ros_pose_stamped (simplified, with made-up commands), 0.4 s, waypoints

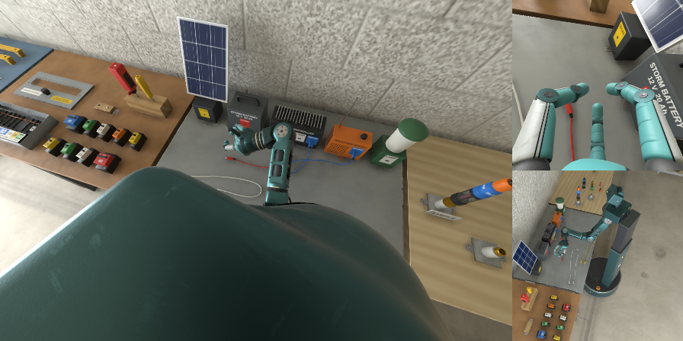R 346 405 90, 2 78 -62, 99 -12 -12, 32, tips 0 -24 152, 21 12 153, -22 12 152. Base. Head 41 64. Camera 76 41 720, 33 29 -90, 66 -75 0
pose: {position: {x: 0.3455, y: 0.4049, z: 0.0899}, orientation: {x: -0.691, y: -0.577, z: -0.287, w: 0.327}}
gripper: {position: 0.0323}
thumb: {thumb_x: 0.0000, thumb_y: -0.0245, thumb_z: 0.1523}
index: {index_x: 0.0209, index_y: 0.0120, index_z: 0.1526}
middle: {middle_x: -0.0215, middle_y: 0.0124, middle_z: 0.1522}
base: {forward: 0.0000, left: 0.0000, turn_left: 0.000}
head: {pan: 0.723, tilt: 1.120}

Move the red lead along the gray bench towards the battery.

pose: {position: {x: 0.3262, y: 0.3613, z: 0.0773}, orientation: {x: -0.806, y: -0.416, z: -0.044, w: 0.417}}
gripper: {position: 0.0315}
thumb: {thumb_x: 0.0000, thumb_y: -0.0247, thumb_z: 0.1524}
index: {index_x: 0.0212, index_y: 0.0121, index_z: 0.1527}
middle: {middle_x: -0.0210, middle_y: 0.0120, middle_z: 0.1526}
base: {forward: 0.0004, left: 0.0000, turn_left: 0.000}
